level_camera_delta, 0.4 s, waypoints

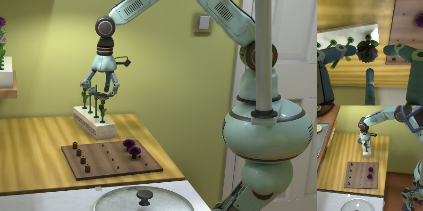R -180 485 1717, 0 100 0, -16 0 -99, 57, tips 0 -37 138, 31 18 138, -32 18 138. Base. Camera 661, 2 29 96, 100 -6 0

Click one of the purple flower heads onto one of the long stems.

R531492458500497499501t500500501i500500500m500500500 B500500500
